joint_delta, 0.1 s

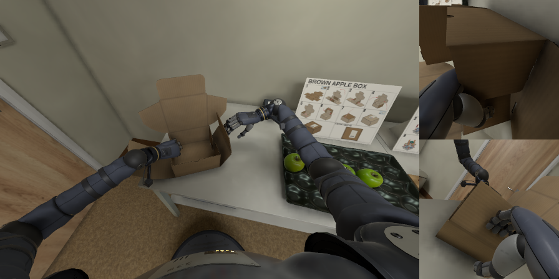R joints 44 32 -30 65 112 -91 -83, 546 -171 122, -7 52 -85, -12 84 53, 62, tips 15 8 124, 21 85 125, 4 85 125, -13 86 121, -27 88 109. L joints 31 45 -55 110 39 -34 -47, 549 117 49, 73 3 -68, -4 100 0, 0, tips 8 -39 123, 20 -55 126, 5 -52 125, -12 -50 121, -29 -49 109. Torso joints 661. Camera 125 -9 608, 64 -7 -77, -12 -99 0

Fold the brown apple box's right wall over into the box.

R489469504519507520517501t500500500i500500500m500501500r500499500l500500500 L502498494486504506492500t500486494i500512496m500505498r500501500l501501500
